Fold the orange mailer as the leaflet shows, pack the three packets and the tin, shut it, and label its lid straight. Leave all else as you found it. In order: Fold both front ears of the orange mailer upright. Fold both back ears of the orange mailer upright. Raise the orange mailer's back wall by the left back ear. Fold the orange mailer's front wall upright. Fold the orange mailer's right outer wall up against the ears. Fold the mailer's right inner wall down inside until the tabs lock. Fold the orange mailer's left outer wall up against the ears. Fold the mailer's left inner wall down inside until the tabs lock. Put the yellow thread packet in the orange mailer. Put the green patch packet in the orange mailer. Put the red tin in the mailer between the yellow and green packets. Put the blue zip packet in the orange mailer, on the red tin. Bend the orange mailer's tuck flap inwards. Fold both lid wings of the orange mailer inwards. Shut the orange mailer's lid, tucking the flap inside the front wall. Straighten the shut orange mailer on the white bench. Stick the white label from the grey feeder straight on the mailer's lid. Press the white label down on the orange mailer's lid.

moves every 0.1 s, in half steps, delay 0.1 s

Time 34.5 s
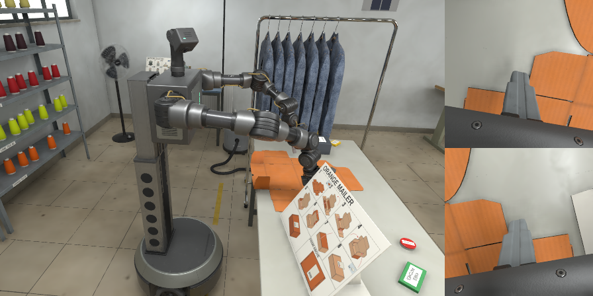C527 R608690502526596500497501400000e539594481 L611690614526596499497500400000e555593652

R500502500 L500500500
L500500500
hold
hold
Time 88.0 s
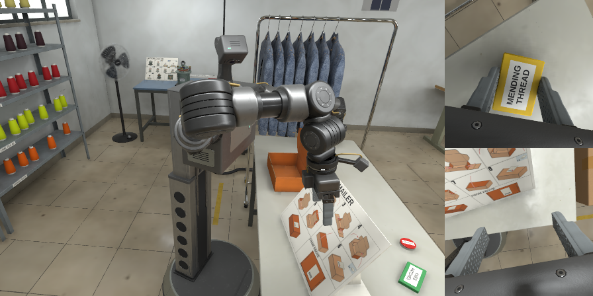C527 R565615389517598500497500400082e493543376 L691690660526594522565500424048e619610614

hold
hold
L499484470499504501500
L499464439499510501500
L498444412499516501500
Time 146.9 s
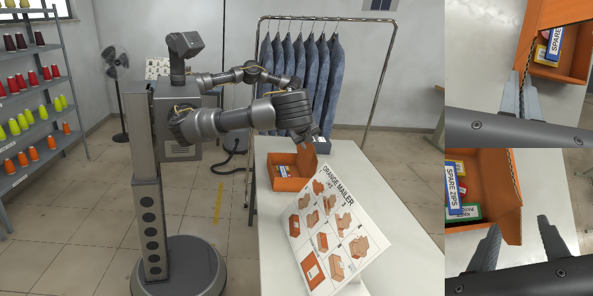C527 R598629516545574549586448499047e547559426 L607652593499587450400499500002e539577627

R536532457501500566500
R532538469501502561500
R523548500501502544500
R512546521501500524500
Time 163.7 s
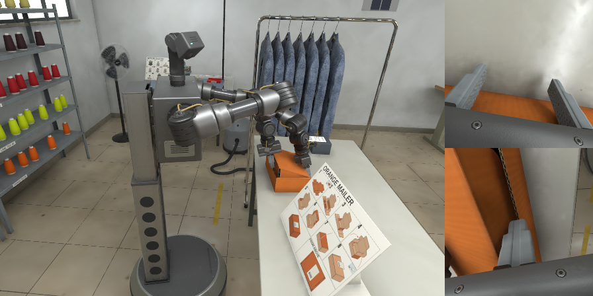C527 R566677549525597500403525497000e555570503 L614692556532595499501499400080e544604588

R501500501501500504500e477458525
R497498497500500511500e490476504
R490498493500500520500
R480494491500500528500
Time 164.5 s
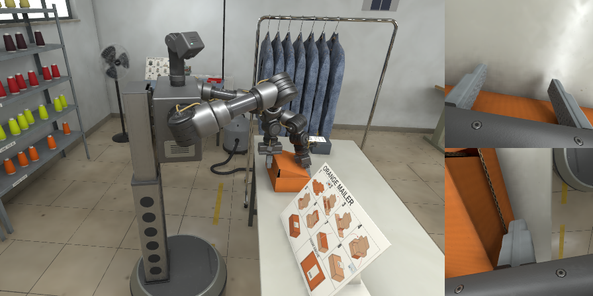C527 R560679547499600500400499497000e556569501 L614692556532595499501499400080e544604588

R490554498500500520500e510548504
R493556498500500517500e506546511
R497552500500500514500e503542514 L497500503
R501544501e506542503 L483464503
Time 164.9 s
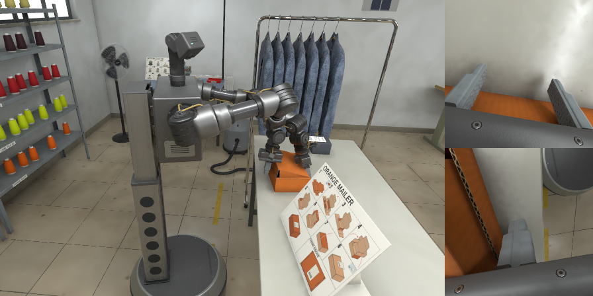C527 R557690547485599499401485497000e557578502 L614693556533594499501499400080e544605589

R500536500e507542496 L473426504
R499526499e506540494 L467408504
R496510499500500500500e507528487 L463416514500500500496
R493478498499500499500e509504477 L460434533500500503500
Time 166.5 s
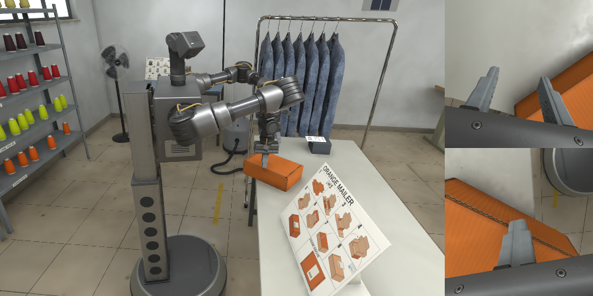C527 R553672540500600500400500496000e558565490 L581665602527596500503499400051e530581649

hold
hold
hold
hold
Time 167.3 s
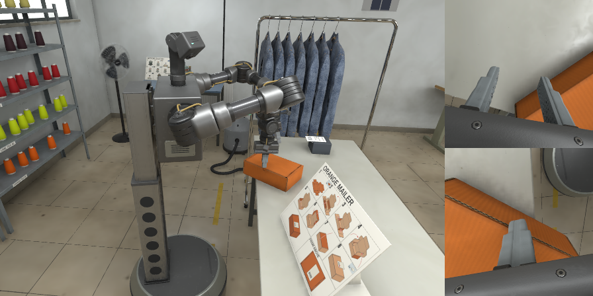C527 R553672540500600500400500496000e558565490 L581665602526597500503499400051e530581648

R526498495504488499500 L477504497497486497492
R551498489507474496500 L456508492494472494485
R567498485511468494500e505494462 L444510491493466493500e491496514
R568498484511466494500 L441510491493464493482e493482507
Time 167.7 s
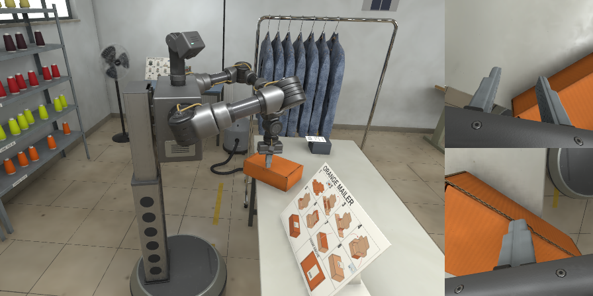C527 R561672538502600504402502482000e559565486 L575667601529596501518496402035e529581650

R568496487511466494500 L442510492493464493500e499488499
R568496487511466494500 L441510491494464494492e503490494
R568498487511466494500e508512459 L442512492493464496500e507490487
R565498487511466494500e510524456 L442512492493464496493e509482480
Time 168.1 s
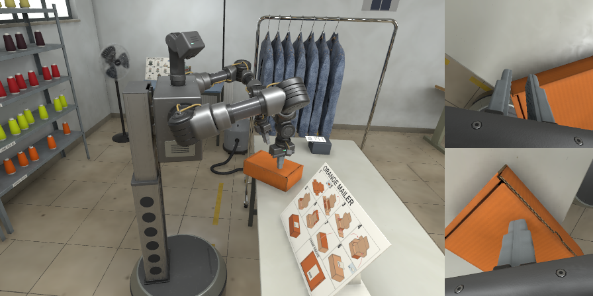C527 R573671536503599511407507463000e560565480 L564668599532595504538491408020e529579650

R568498487511466494500e510530456 L441512491493462493500e515476469
R567498488511466494500e509534461 L442510489493462493495e520472455
R565500487511468494500e507528470 L439512489494464494500e525482448
R562502487510468493500e506522480 L441516488493464496495e526494444
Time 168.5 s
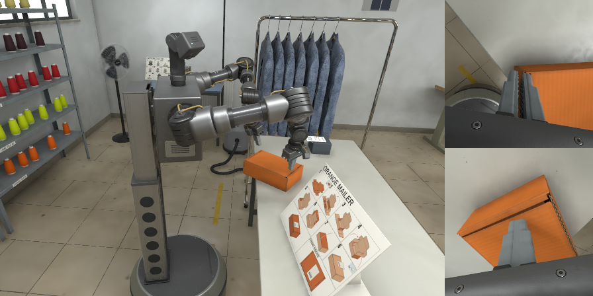C527 R588671533502598521420514441000e562571470 L551671597535593509562483423005e532574642

R557510489509470494500e506528486 L446524482493468496500e532498427
R547522494507474496500e509540492 L456534475496476496500e535502413
R528542498506484497500 L468546464499486499500e537522409
R516560502503490497500 L474558456e534546414
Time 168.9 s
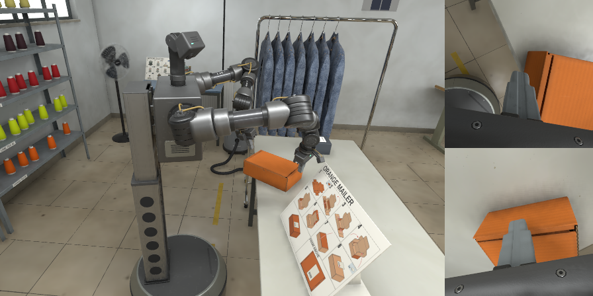C527 R597674532501597525431519430000e563576469 L543676593537592511573479435000e537574631

R500574506501496499500 L479564450500498500500
R493578510 L482566450
R487558510 L493550462
R487532510 L506530477
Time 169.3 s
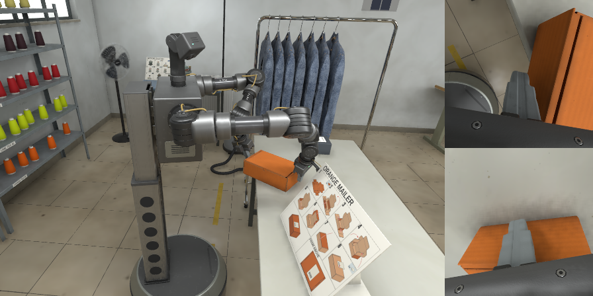C527 R597688533500596526434520428000e564587471 L539689584536592512574479436000e543585614

R486512511 L510512487
R487506513 L509504492
R491502508 L507500493
R496500504 L507500496
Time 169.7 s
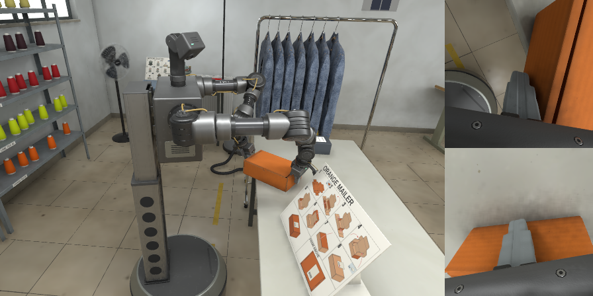C527 R594691536501596526433520428000e564590473 L541691581536592512574479436000e544589611

L504500496
hold
R497500503 L501500499
hold
hold
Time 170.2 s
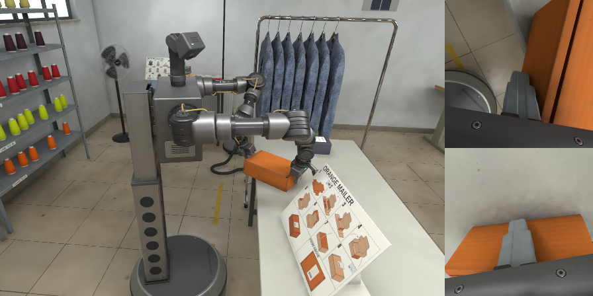C527 R594691535501596526433520428000e564590473 L542691581536593512574480436000e544589611

R496500501 L503500497
L504500496
R500500497501504501500 L514500500499504499500
R504500496501510501500 L527500505499510499500
R510500490501516501500 L544500513499516499500
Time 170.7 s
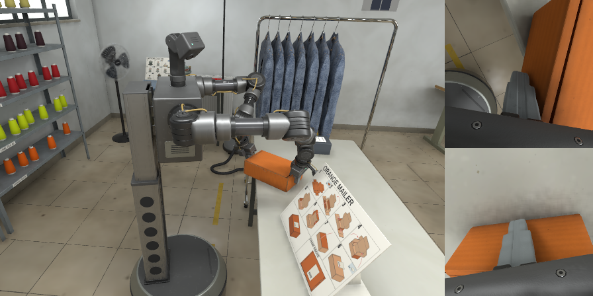C527 R595691534502596526431520430000e564590472 L544691581536593511572480434000e544589614

R514500489500520500500 L558500519500522500500
R519500488500526500500 L572500522499526499500e478496586
R520500486501530501500 L583500525499530499500e473496587
R520500486501534501500 L593500527499534499500e471500584
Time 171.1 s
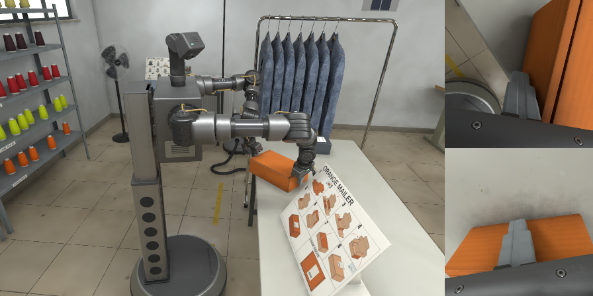C527 R599691531507597525420521443000e564591469 L556691586537593505560480423000e540589629

R520500486501534501500 L599498524499536499500e469504575
R520502489503536500500 L602498521497536497500e474500556
R521500490503536500500 L604498518497536497500
R520500492501536501500 L606496517497538497500
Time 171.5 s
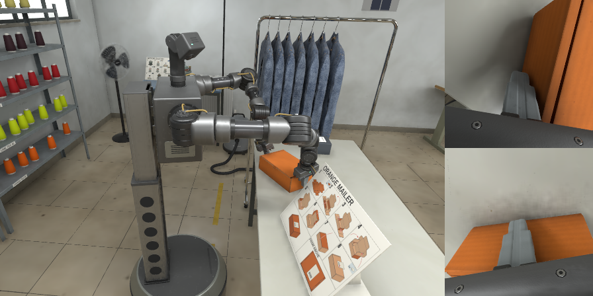C527 R603691528513596523409521464000e564593467 L575692591537593497540481411000e535589640

R518498496501536501500 L606496514496538499500
R517498500501536501500 L606496511496538499500e501524501
R517500503503536500500 L605496510497536497500e509526486
R517500503501534499500 L602498504497536497500
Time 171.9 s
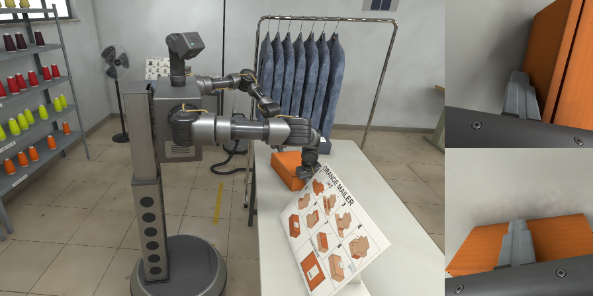C527 R607691527518596520403521487000e564594468 L595692595535593487517480404000e535592641

R516500504501534499500 L599498501497534497500
R515500507501532501500 L591498498499532499500
R513500510501528501500 L583498497499530499500
R513500510501524499500 L571496495499526499500
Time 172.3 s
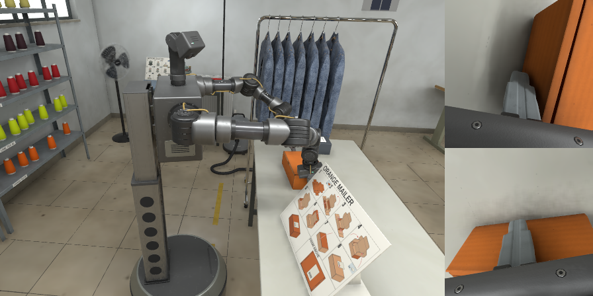C527 R610691527521596516402520506000e564595470 L611692596531593481499480402000e538595633

R510498510501520499500 L558498494499520499500
R508498509503514500500 L543498492499516499500
R504498507503510500500 L531498495499512499500
R500498497e501492499 L518498502
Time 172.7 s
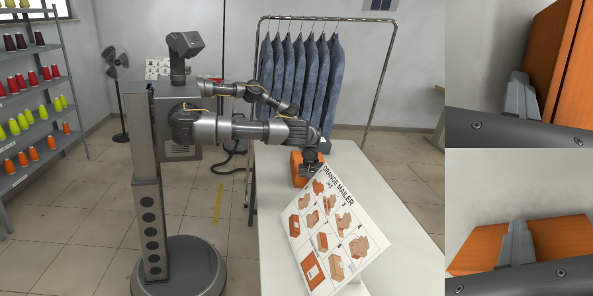C527 R612691528523596513404521519000e564597473 L622692596529593476485480403000e542602618

R497496486e503490486 L510494513
R495482474 L504482524
R493468470 L504466530
R497440477 L504440521
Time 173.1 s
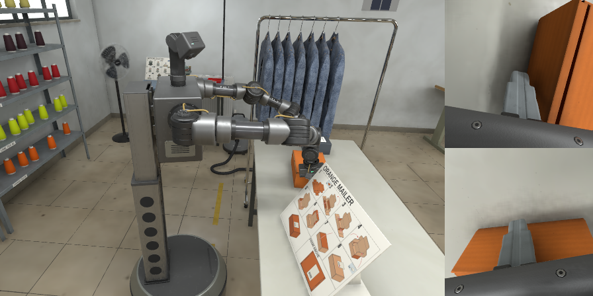C527 R611688524524596514404521519000e564593468 L624688600529593476484479403000e542601619

R497424489 L501422510
R497410497 L500412506
R497416497 L499416504
R499444499 L500444503
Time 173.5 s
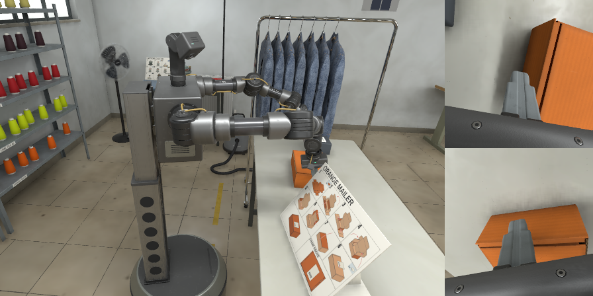C527 R611672522524596514404521519000e564583464 L624672602529592475484479403000e542589623

R499478499 L500476500
hold
R503502500
hold
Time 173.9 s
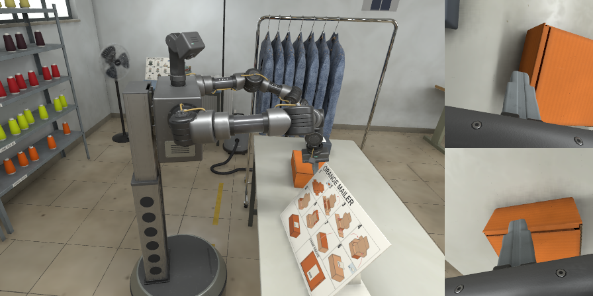C527 R611669522524596514404521519000e563581464 L624669602529593475484479403000e541587623

L500502514490488496510
L501506535475464491509
L504508555462444487512
L505508565458436485500
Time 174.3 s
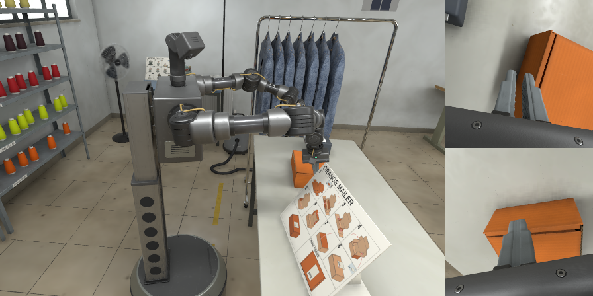C527 R611669522524596514404521519000e563582464 L625671607539587470503466406008e537590636

L506506564456436484515
L505506562456436484500
L505506559455436485508
L506506561455436485500
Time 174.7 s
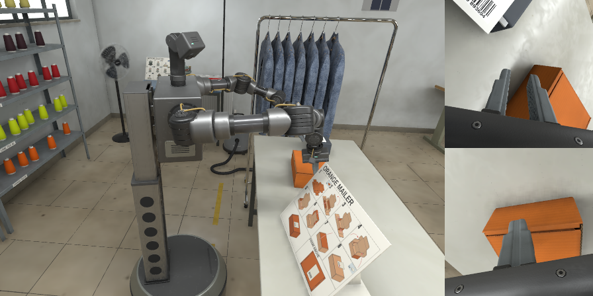C527 R611669522524596514404521519000e563582464 L626672620561572469535439429031e525601656

L505508562456436484507
L505508562456436484500
L505508562456434484508
L505508562456434484500
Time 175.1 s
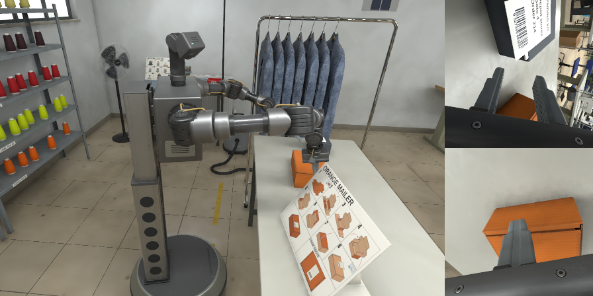C527 R611669522524596514404521519000e563582464 L627673633580557481551419471046e515613665

L504506550466450488500
L503504525482472493500
L501500507
hold
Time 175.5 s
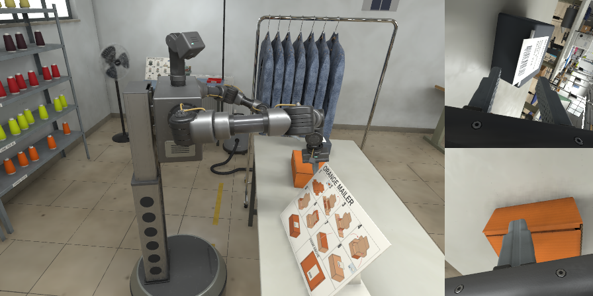C527 R611669522524596514404521519000e563582464 L627674639586550492550413496046e511619666

hold
hold
hold
L514506497
L530510496500502500497
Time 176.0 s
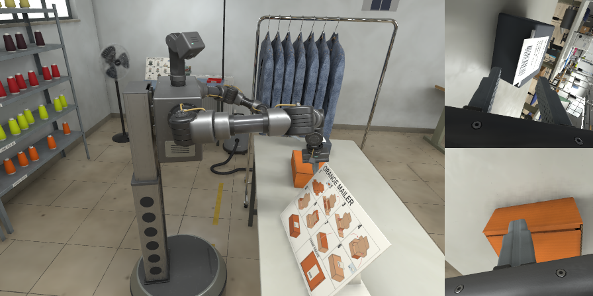C527 R611669522524596514404521519000e563582464 L627674639586550492550413496046e512619666

L538510493
L538506496500500500496
L537502495
L533498496
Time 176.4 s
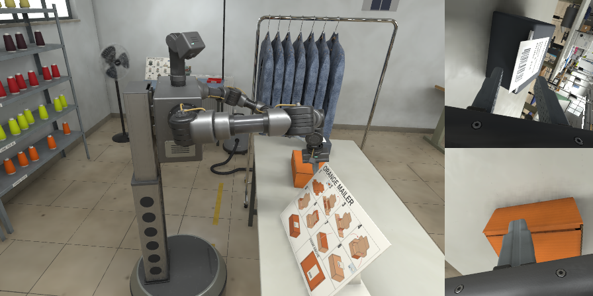C527 R611669522524596514404521519000e563582464 L635676638586550492550413496042e518620659

L523498497
hold
hold
L497500500501500499460
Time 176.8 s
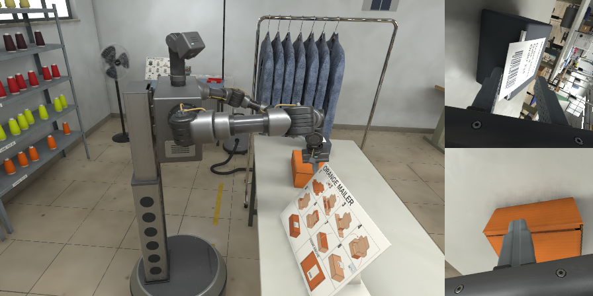C527 R611669522524596514404521519000e563582464 L639676638586550492550413496042e520620656

L497500500500500500460
L500500500500500500460
L500498500500500500462
hold
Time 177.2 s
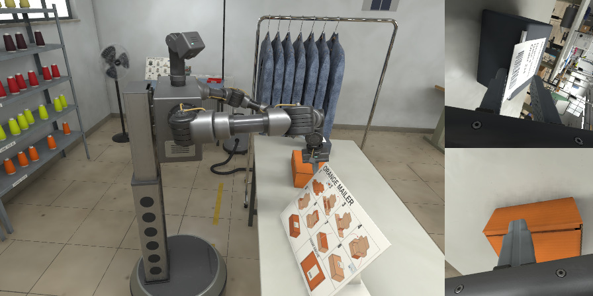C527 R611669522524596514404521519000e563582464 L638676638586550492550413495017e520620656

L500500500
hold
hold
L500498500
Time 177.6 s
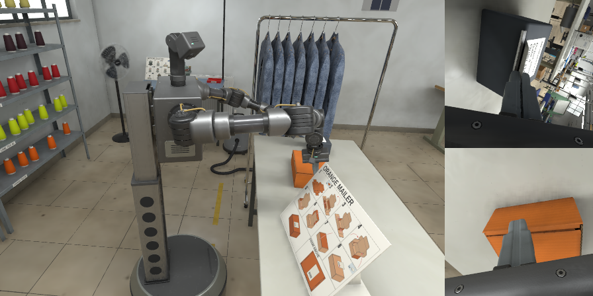C527 R611669522524596514404521519000e563582464 L638676638586550492550413495000e520620656

L500484500
L503468500
L503454500
L500448500
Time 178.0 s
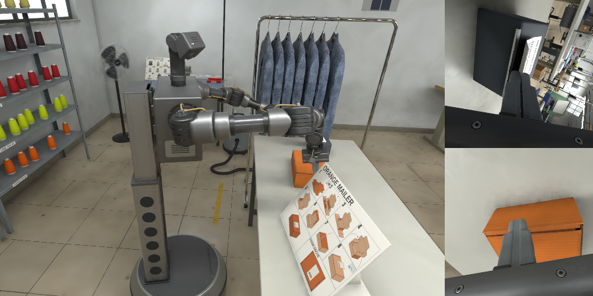C527 R611669522524596514404521519000e563582464 L639672638586550492550413495000e520618658

L500438500
L500432500e497454517
L501426499e500452514
L500430500
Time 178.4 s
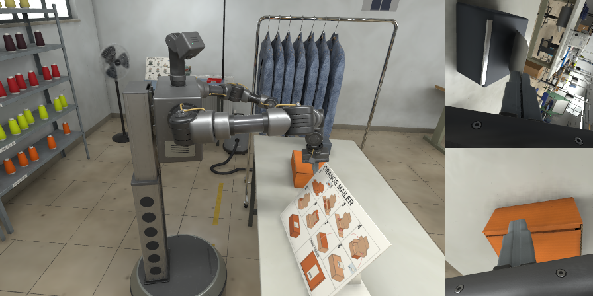C527 R611669522524596514404521519000e563582464 L639662638586550492549413495000e520612660

L500454500
L500480500
hold
hold
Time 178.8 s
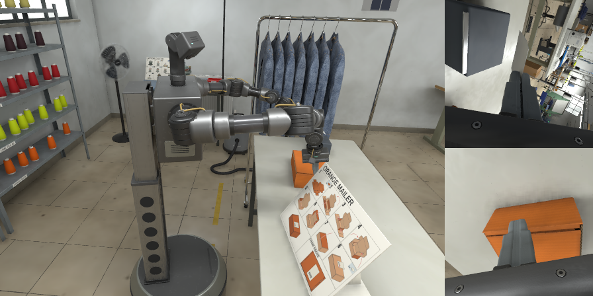C527 R611669522524596514404521519000e564582464 L639652638586550492550413495000e519607662

hold
hold
hold
L499500499
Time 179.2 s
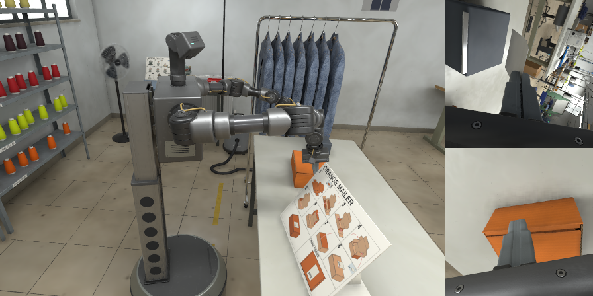C527 R611669522524596514404521519000e564582464 L639652638586550492550413495000e519607662

hold
hold
hold
L485498462500502500500
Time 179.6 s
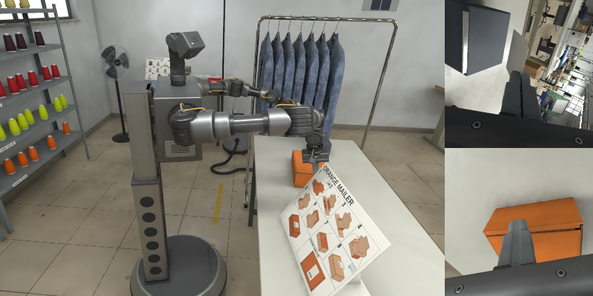C527 R611669522524596514404521519000e564582464 L639652638586550492550413495000e519607662

L471496422
L463496396500502500500
R501498501499496499500 L463496396500502500500
R511498509496474493500e500490508 L465496398500504500500e513498487
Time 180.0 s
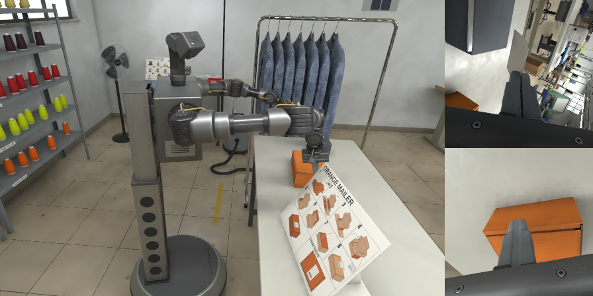C527 R611669522524596514404521519000e564582464 L634652625586550491550413495000e519608662

R521498516495448486500e498486507 L466498399
R527498519492434480500 L466500402500504500500
R528496520492428480500 L465504398
R529494522492428480500 L467506398
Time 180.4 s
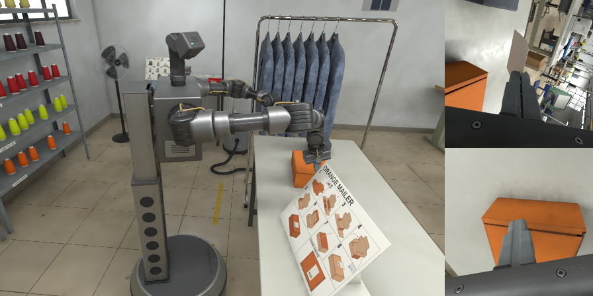C527 R615669525527594518406530485000e563579466 L627652603586550489549413494000e523609657

R529496522492430480500 L469510396500502500500
R527496522493430479500 L470512398500504500500
R528496523493428479500 L470514398e532510447
R527496522492430480500 L470516401500502500500
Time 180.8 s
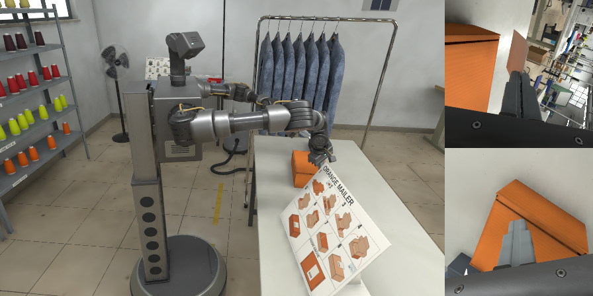C527 R621668530529592527429539441000e563579467 L621654583586550487549413493000e529612648

R529496522492430480500 L470516398500502500500
R528496520492430480500e503520514 L469518399501504501500
R525498520493434482500 L471514405
R517498512496456487500 L480510436
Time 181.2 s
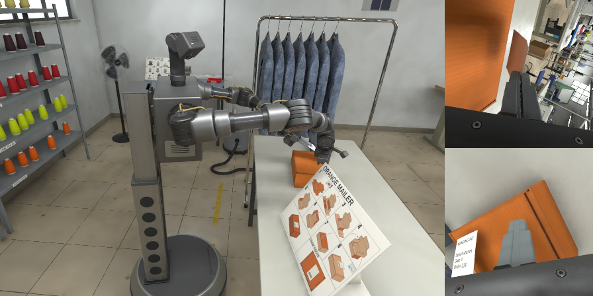C527 R626668534526590535470542414000e564582471 L615657563585550486549413491000e535616635

R508498506499480493500 L492504472
hold
hold
hold
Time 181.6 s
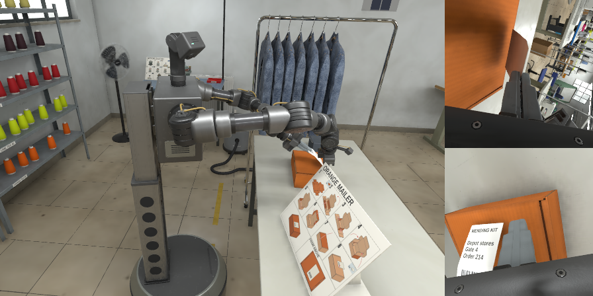C527 R628667535524589538485542411000e564582472 L613658557585550486549413491000e536617632

hold
R500500497
R500500497
R500500497
